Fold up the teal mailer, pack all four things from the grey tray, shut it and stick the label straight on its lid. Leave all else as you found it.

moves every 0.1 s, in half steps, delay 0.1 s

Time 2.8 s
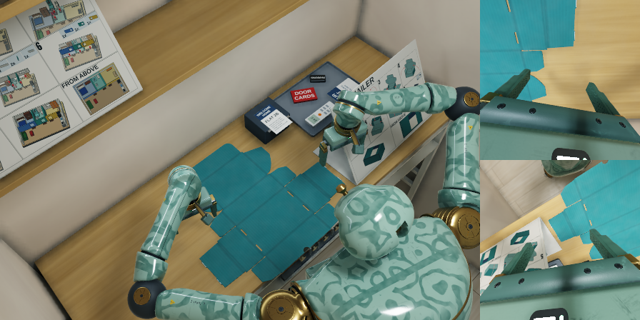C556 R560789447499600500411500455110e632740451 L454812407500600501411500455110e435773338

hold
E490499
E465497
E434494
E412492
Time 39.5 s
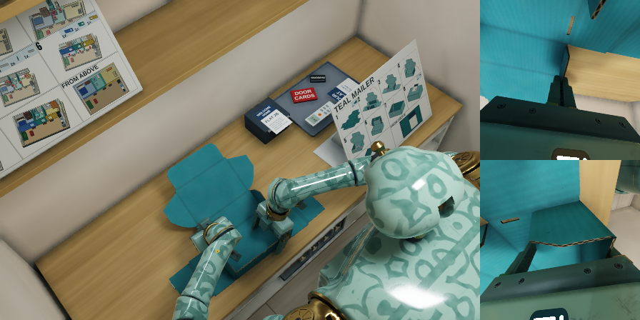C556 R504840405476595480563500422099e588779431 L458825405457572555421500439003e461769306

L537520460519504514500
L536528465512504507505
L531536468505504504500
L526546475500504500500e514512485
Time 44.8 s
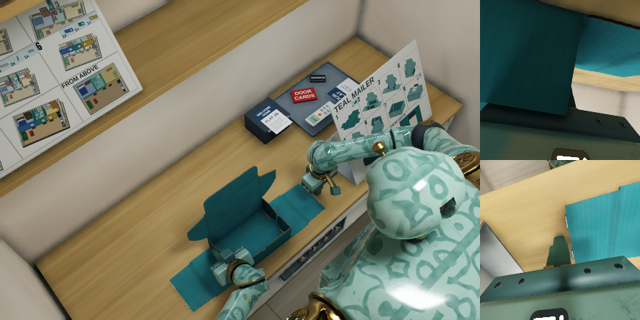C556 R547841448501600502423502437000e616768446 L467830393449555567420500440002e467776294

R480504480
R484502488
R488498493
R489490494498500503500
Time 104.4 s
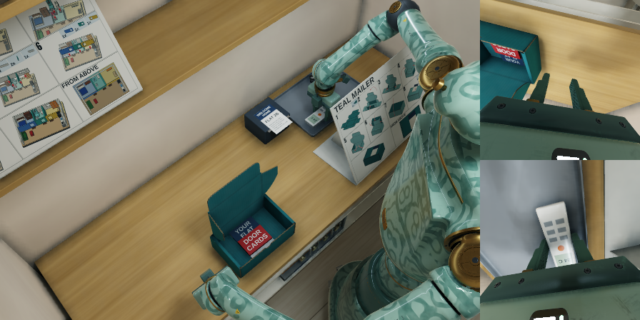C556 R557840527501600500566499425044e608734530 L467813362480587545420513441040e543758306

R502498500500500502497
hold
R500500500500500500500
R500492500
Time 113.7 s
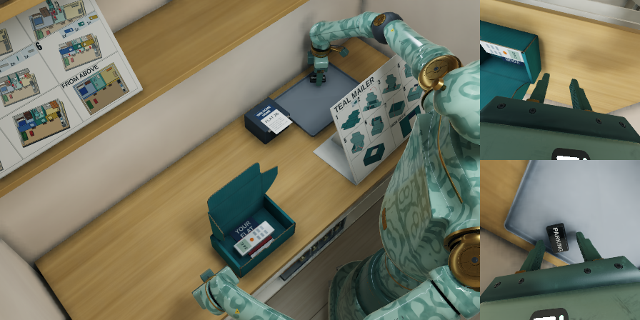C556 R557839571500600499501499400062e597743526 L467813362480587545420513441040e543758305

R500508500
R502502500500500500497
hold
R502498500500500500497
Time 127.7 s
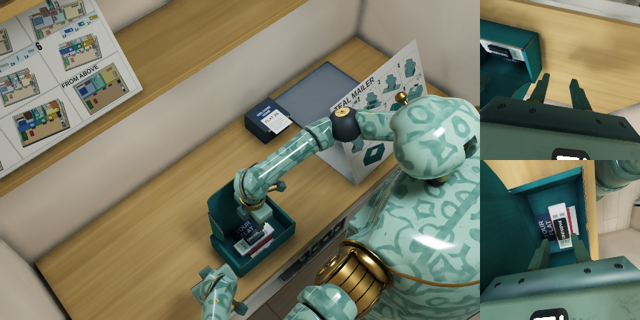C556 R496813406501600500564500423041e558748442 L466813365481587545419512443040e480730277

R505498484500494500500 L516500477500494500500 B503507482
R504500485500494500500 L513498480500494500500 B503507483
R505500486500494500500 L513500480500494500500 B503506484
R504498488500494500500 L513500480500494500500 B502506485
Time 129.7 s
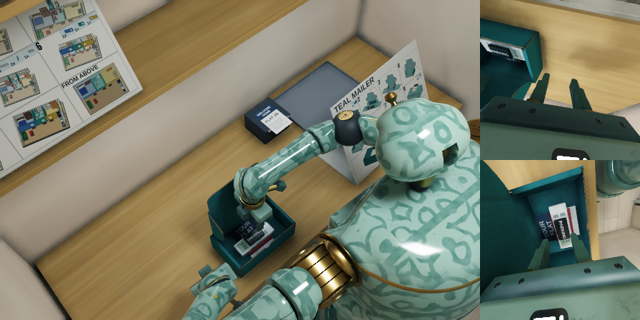C556 R496813406500600500563500423041e560748440 L466813366482587546419513443040e464720285

R522500506494530510492
R541498514486562522484
R552498518481576526500
R552498518481576526492
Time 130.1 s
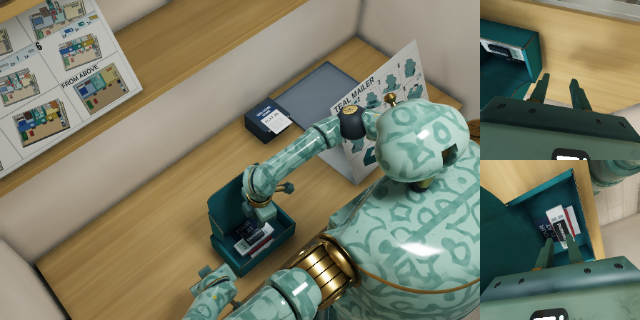C556 R503813409486599495533499405025e570750453 L466813366482587546419513443040e464720285

R551498517481576526500
R549498519481576526492 L505500503
R550498522483574524500e585542534 L533504527493494503500
R551498524483574524491e587546523 L561506554486490508500
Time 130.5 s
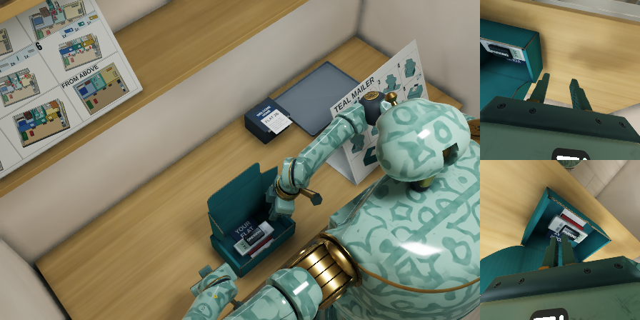C556 R512812412467594495486490402009e587757463 L467813366481587545419512443040e463724286

R552496537481576526500 L574508567483488508500
R553494554480572528500 L568514565483490508500
R551494585483558524500 L539534550489494507500
R539494616484540523500 L511554535
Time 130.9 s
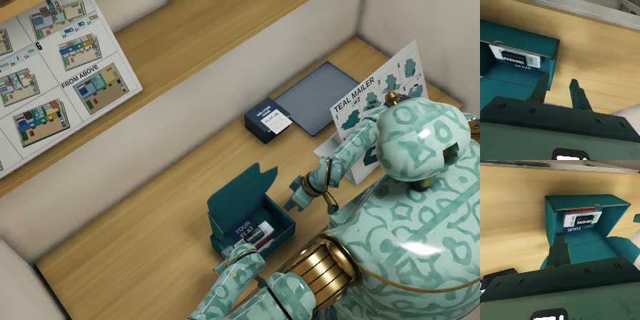C556 R524811425447585506440468426000e609764467 L482817381473590533424501436040e464754299

R508496627485524521500 L492564524497498501500
R476496626485516524500e566470522 L488562516498500499467
R441496614486510527500e524478515 L490542508500500500500
R421494594486508527500e490492505 L495518504
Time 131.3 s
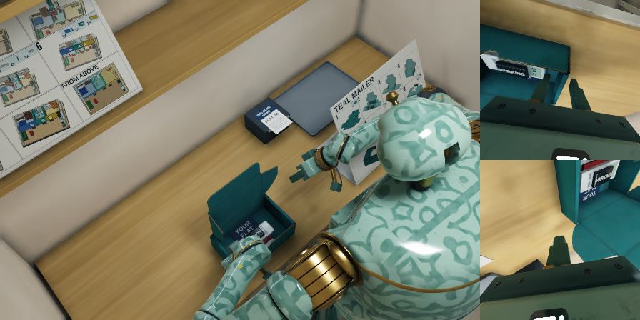C556 R523810448436577505437452439000e625759472 L480829384472591532424500435010e467762302

R420496535491504518500e459510494 L500510500
R431498474495500509500e444520484
R451500439497494505500e452524482
R474498432497488505500
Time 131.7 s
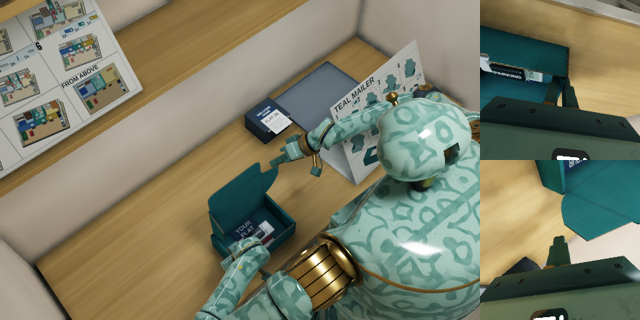C556 R507809450427569501443441443000e616762470 L480829385472591532424500435009e467762303

R509500435495478509500 L500512500
R535500439493472512500
R542500444491470515500
R532498445489468517500
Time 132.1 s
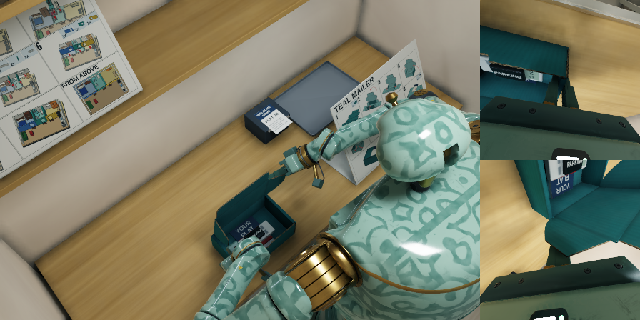C556 R511809439424564487456435437000e621763470 L480829385472590532424500435009e467762303

R515500441488470516500
R497498437488474516500
R465498438491482511500
R440498449
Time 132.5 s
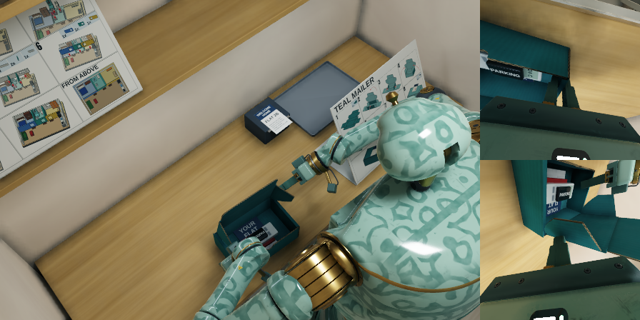C556 R513810428422553468476427436000e620762471 L480829385473591533423500437011e467761302

R426500464e420502488
R422500497e419480497
R435500521
R448500531
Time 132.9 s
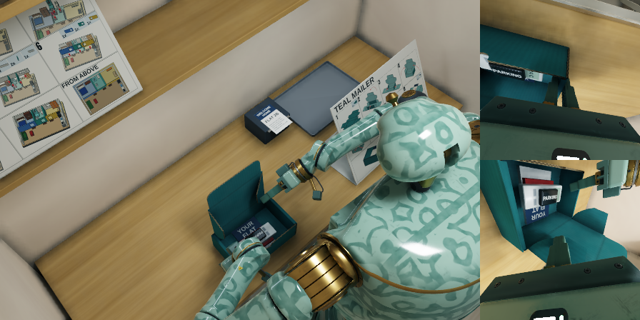C556 R498810424422552465479426436000e604760469 L480829385472590533424500435009e467762302

R469498523 L498510499
R486498510
hold
hold
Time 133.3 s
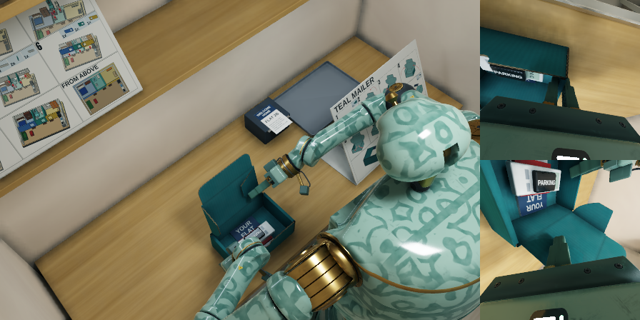C556 R493809427422552465479426437000e600756470 L480829385472590532424500435009e467762303

R535496465500498500500 L499504497498502499495
R569486430502494501510 L499498502498502499495
R571460426514484500500 L504498517500502500495
R547430442529470499521 L510498534
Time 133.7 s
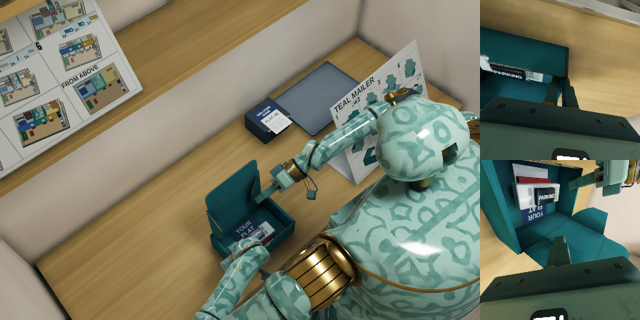C556 R504806417424554463482428432010e609762469 L480829386472591532424500435009e467763304

R519410465542458497500 L509498543
R500400481547450496513 L508498545
R490396494553446495500 L510498541
R482400503554446493513 L512498538500500500510e504520540
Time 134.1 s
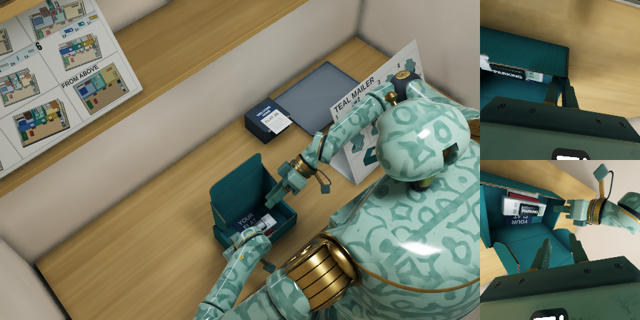C556 R505786412438568460507455411036e596735476 L482829395473591532424500435009e469769311

R460414522553448495500 L509496524
R434430542550450496511 L504496509
R416448556545454495500 L502498501
R406464564541458495510 L501490498501500498508
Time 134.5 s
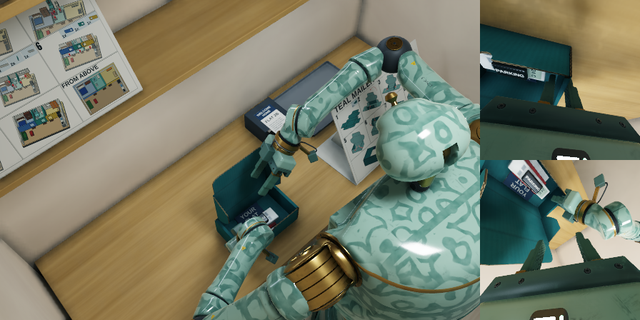C556 R495772418453582467536484408060e581713469 L483829398473591532424500435019e469770315

R400472570539460498500 L498452487505502491500
R402478571536462499505 L491418473508504479489
R420500557532470498500 L464438464513510461500e465398415
R441520541524478499500 L439476465515516446483e475388412
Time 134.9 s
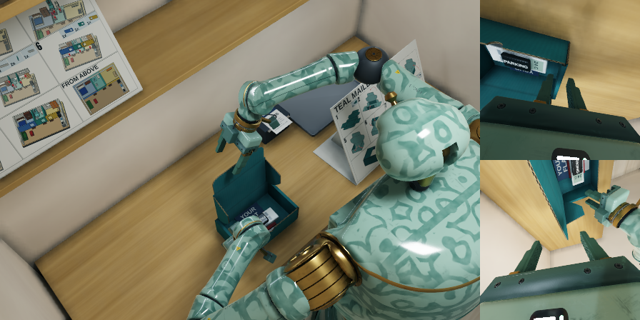C556 R475766432463590478561505421075e565715455 L482818395483592536423511437016e463758305

R469522523514490500500 L425500489519518443500e484418446
R491510511506498501500 L420506516521514447500
L419512544520510449500
L420516568522508450500
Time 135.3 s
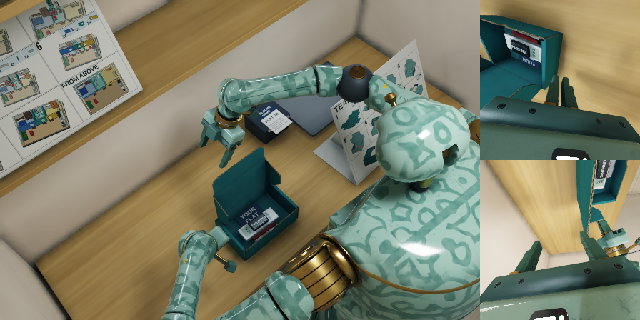C556 R469769436465592483566512426075e561717451 L464819395528583548430551451007e461750302

L438522582521508452493
L461528586516506456500
L499530582510504464500
L539530571505502477500
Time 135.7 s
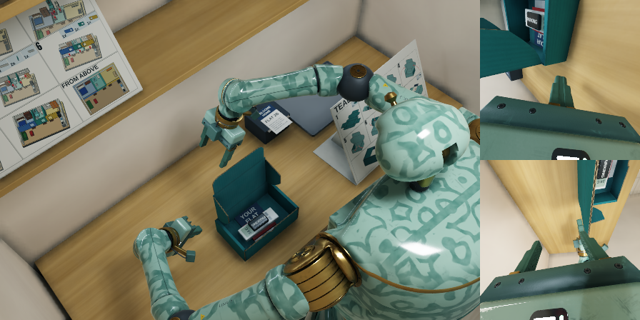C556 R469770436464592484566512426075e561717451 L454824411552565555447575461000e463765325

L560530558500500486500
L566530553498500487500
L550524540499500490500
L525512520
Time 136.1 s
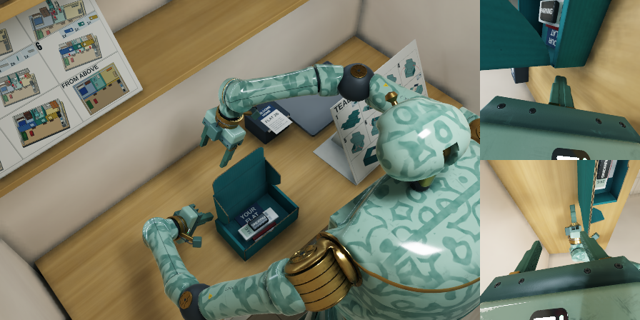C556 R469769436464592484566512426075e561717451 L466830423561558555457582462000e468771336

R500500500
hold
hold
L500500500
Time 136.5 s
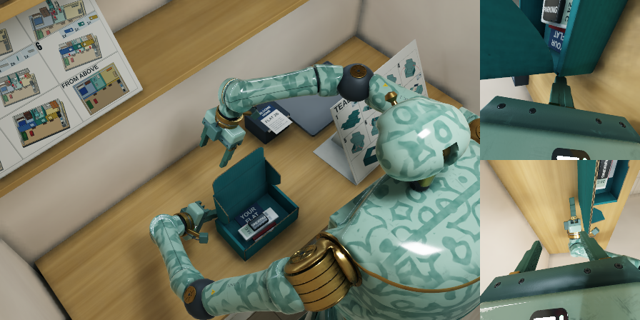C556 R469770436464592483566512426075e561717451 L468831425561557555457582462000e468772337

hold
R502498501
hold
hold
hold
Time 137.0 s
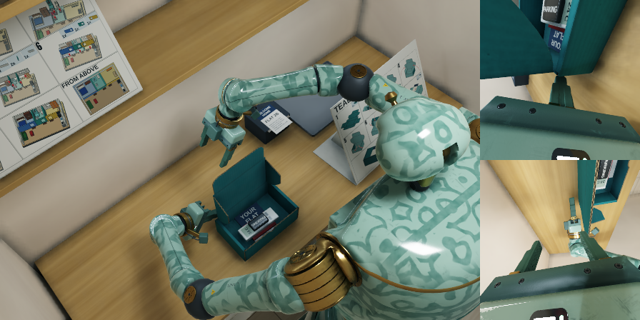C556 R469769437464592483566512426075e561717451 L468831425561557555457582462000e468772337

R504500493502498501500
R512504484503498502500
R513508482503498502500
R509512489
R502514497
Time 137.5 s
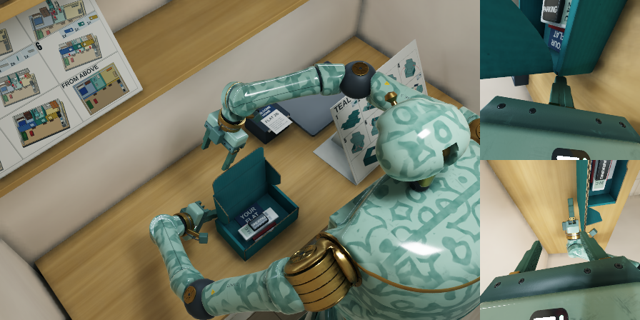C556 R471771434463592485567514427075e563717453 L468831425561557555457582462000e468772337

R500512500
hold
R500506500
hold
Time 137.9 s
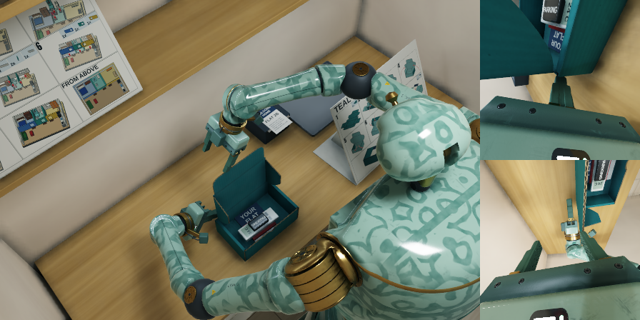C556 R471771434464592484567513427075e563718453 L468831425561557555457582462000e468772337

hold
R502506497503498502500 L512500481500498500500
R507510493505498503500 L521500466
R508516491502500501500 L518500471500498500500
R508520491499500497500
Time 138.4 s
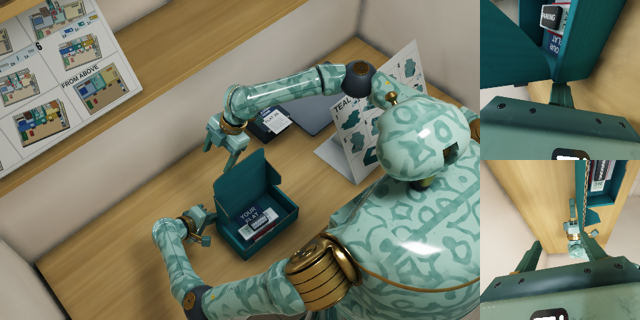C556 R472772432463592484567514427075e563717454 L471831420560558555457582461000e468772330

R520524479
R538526462507500504500
R554538444519500514500
R563554433529498522500
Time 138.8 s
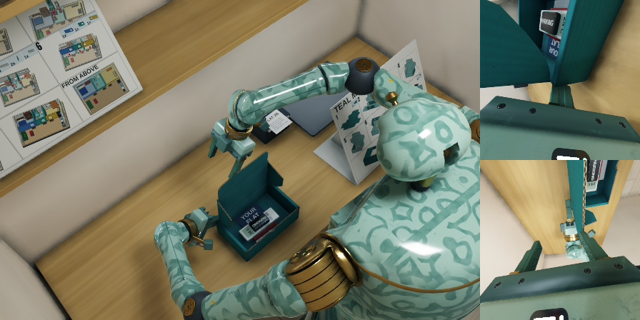C556 R478773426462591485566515427075e567715458 L471831420560558555458582461000e468772330

R562570435530498523500
R553562441521498520500 L500498500
R540574459496498495500
R524584477468500468500
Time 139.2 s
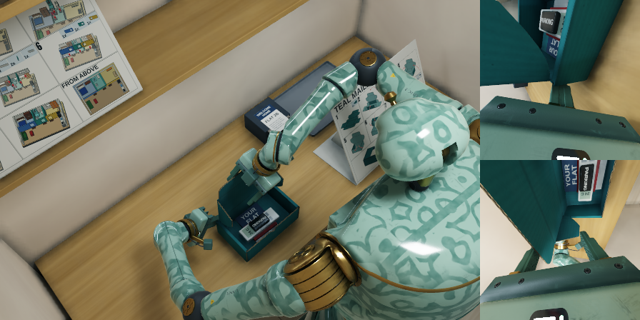C556 R490787413450587499564536432075e568716459 L471831420560557555458582461000e468772330

R511586490448502451500
R507576493443500448500
R508578491465500469500
R504556490489500498500
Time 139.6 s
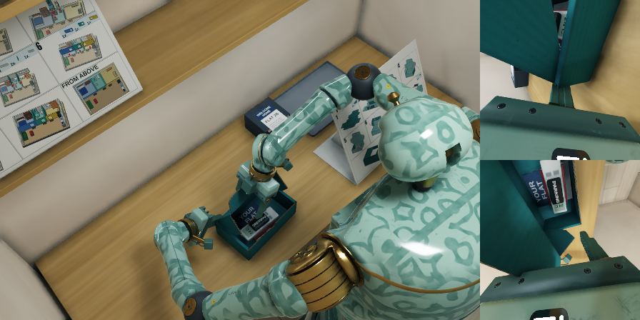C556 R492802411480593471567492427075e566731456 L471831420560558556458582461000e468772330

R505522491502500508500
hold
hold
hold
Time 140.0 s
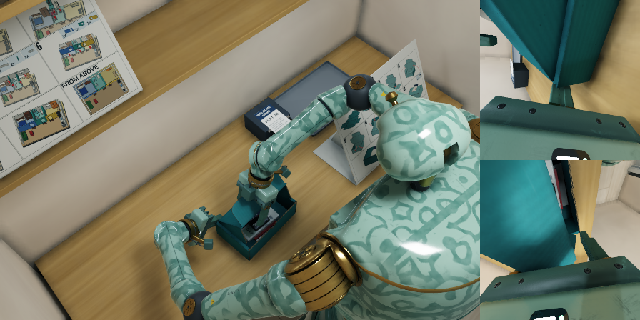C556 R493807409477593471568494427075e567732457 L471831420560558555458582461000e468772330

hold
hold
L501498498
R498486503501496503500
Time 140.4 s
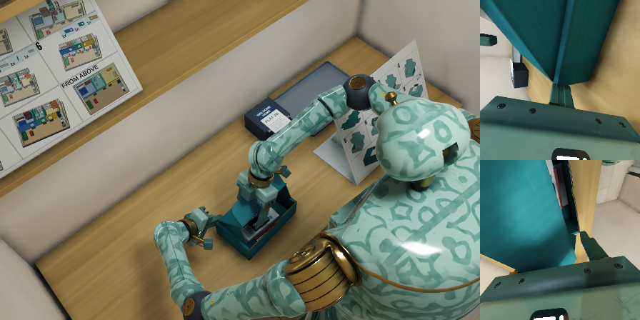C556 R493807409477593471568494427075e567732457 L471831420560558555458582461000e468772330

R495462509504492505500
R491444511506488506500
R487438513505488508500
R482440515503490507500
